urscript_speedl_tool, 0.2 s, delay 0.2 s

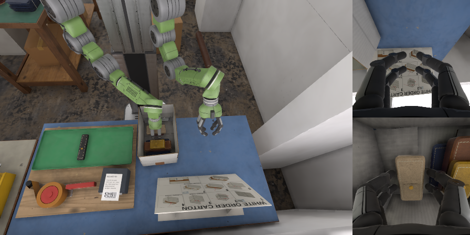R -69 866 387, 0 100 0, 8 0 -100, 65, tips 18 -41 146, 18 40 146, -18 40 146, -18 -41 146. L 188 680 303, 13 89 -43, 99 -10 9, 20, tips 18 18 147, 18 -18 146, -18 -18 146, -18 18 146. Base. Camera 1713, 5 88 47, 100 -5 0

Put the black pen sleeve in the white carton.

speedl(in_tool([0.000, 0.001, -0.099, 0.00, 0.00, 0.00]), a=5) # right
rq_move(121) # right
set_thumb([0.000, 0.000, 0.000]) # right
set_index([0.000, 0.000, 0.000]) # right
set_middle([0.000, 0.000, 0.000]) # right
set_ring([0.000, 0.000, 0.000]) # right
speedl(in_tool([0.000, 0.000, 0.000, 0.00, 0.00, 0.00]), a=5) # left
rq_move(214) # left
set_thumb([0.000, 0.000, 0.000]) # left
set_index([0.000, 0.000, 0.000]) # left
set_middle([0.000, 0.000, 0.000]) # left
set_ring([0.000, 0.000, 0.000]) # left
set_base([0.000, 0.000, 0.00])
